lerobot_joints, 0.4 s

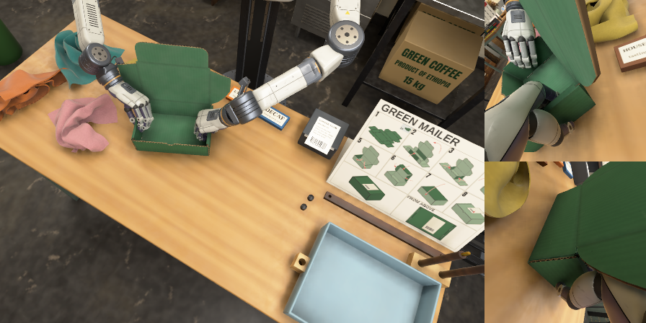R joints 62 70 -83 88 133 -34 -112, 587 -341 34, 56 5 -82, 7 99 11, 8, tips 17 40 122, 21 61 125, 4 64 125, -12 67 122, -27 69 109. L joints 77 4 -96 57 114 -53 -52, 563 -118 15, -5 -1 -100, 7 100 -1, 4, tips 16 -39 123, 21 -58 123, 4 -57 122, -12 -59 120, -27 -60 109. Torso joints 660. Base. Camera 1080 -25 884, -43 2 -90, -10 99 7
{"right_j1.pos": 62.1, "right_j2.pos": 69.6, "right_j3.pos": -82.6, "right_j4.pos": 87.7, "right_j5.pos": 133.5, "right_j6.pos": -34.0, "right_j7.pos": -112.2, "right_grip.pos": 8, "right_thumb_x.pos": 17.0, "right_thumb_y.pos": 39.5, "right_thumb_z.pos": 121.7, "right_index_x.pos": 21.2, "right_index_y.pos": 61.2, "right_index_z.pos": 124.8, "right_middle_x.pos": 4.0, "right_middle_y.pos": 63.6, "right_middle_z.pos": 124.9, "right_ring_x.pos": -12.4, "right_ring_y.pos": 67.2, "right_ring_z.pos": 121.9, "right_little_x.pos": -27.2, "right_little_y.pos": 69.1, "right_little_z.pos": 109.2, "left_j1.pos": 76.6, "left_j2.pos": 4.0, "left_j3.pos": -95.5, "left_j4.pos": 57.3, "left_j5.pos": 113.7, "left_j6.pos": -52.7, "left_j7.pos": -52.3, "left_grip.pos": 4, "left_thumb_x.pos": 15.9, "left_thumb_y.pos": -38.8, "left_thumb_z.pos": 123.3, "left_index_x.pos": 21.0, "left_index_y.pos": -57.8, "left_index_z.pos": 122.8, "left_middle_x.pos": 3.8, "left_middle_y.pos": -57.1, "left_middle_z.pos": 122.3, "left_ring_x.pos": -12.4, "left_ring_y.pos": -59.2, "left_ring_z.pos": 120.3, "left_little_x.pos": -27.2, "left_little_y.pos": -59.9, "left_little_z.pos": 108.5, "t1.pos": 659.8, "forward.pos": 0.0, "left.pos": 0.0, "turn_left.pos": 0.0}

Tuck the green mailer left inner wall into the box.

{"right_j1.pos": 51.7, "right_j2.pos": 71.3, "right_j3.pos": -74.3, "right_j4.pos": 91.2, "right_j5.pos": 141.9, "right_j6.pos": -23.6, "right_j7.pos": -129.3, "right_grip.pos": 11, "right_thumb_x.pos": 15.5, "right_thumb_y.pos": 35.5, "right_thumb_z.pos": 123.3, "right_index_x.pos": 21.1, "right_index_y.pos": 61.2, "right_index_z.pos": 124.6, "right_middle_x.pos": 4.0, "right_middle_y.pos": 61.5, "right_middle_z.pos": 124.2, "right_ring_x.pos": -12.4, "right_ring_y.pos": 66.7, "right_ring_z.pos": 122.0, "right_little_x.pos": -27.6, "right_little_y.pos": 67.7, "right_little_z.pos": 109.0, "left_j1.pos": 75.9, "left_j2.pos": 3.2, "left_j3.pos": -95.9, "left_j4.pos": 56.1, "left_j5.pos": 113.5, "left_j6.pos": -53.0, "left_j7.pos": -52.9, "left_grip.pos": 0, "left_thumb_x.pos": 19.3, "left_thumb_y.pos": -68.9, "left_thumb_z.pos": 107.5, "left_index_x.pos": 20.5, "left_index_y.pos": -46.8, "left_index_z.pos": 119.3, "left_middle_x.pos": 3.9, "left_middle_y.pos": -55.1, "left_middle_z.pos": 121.7, "left_ring_x.pos": -12.4, "left_ring_y.pos": -57.7, "left_ring_z.pos": 120.5, "left_little_x.pos": -27.3, "left_little_y.pos": -60.6, "left_little_z.pos": 108.9, "t1.pos": 659.3, "forward.pos": 0.0, "left.pos": -0.1, "turn_left.pos": 0.0}
